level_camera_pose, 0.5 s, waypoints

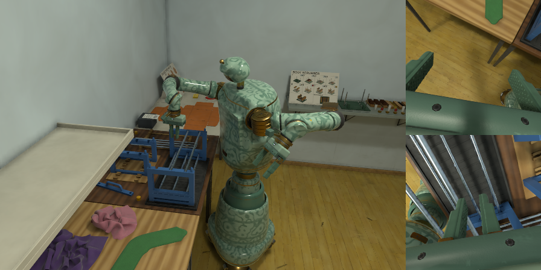R -137 749 1450, -1 100 -1, -95 0 32, 19. L 239 662 1013, -59 78 -22, -16 15 98, 110. Base. Camera 1004, 1 46 89, 100 -2 0
R466687612499600499405500532019 L560665503441578478484515598110 B500500500

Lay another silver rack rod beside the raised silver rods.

R446697649500600500438500579019
